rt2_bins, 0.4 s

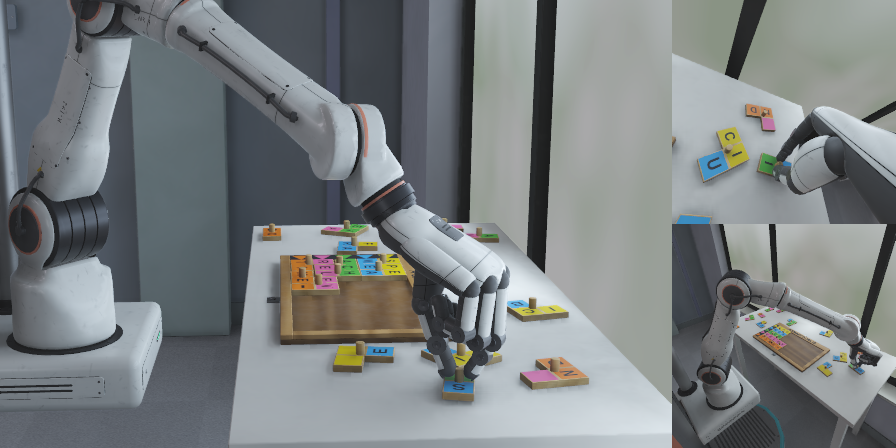R 594 -373 35, 0 0 -100, 91 -42 0, 0, tips 21 53 176, 25 81 178, 7 62 102, -14 57 90, -30 56 81. Base. Camera 384 -1474 448, 6 97 -22, 100 -6 0

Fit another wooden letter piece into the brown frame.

0 126 136 157 128 128 136 255 128 129 128 127 127 128 129 128 123 127 128 123 128 129 124 128 128 128
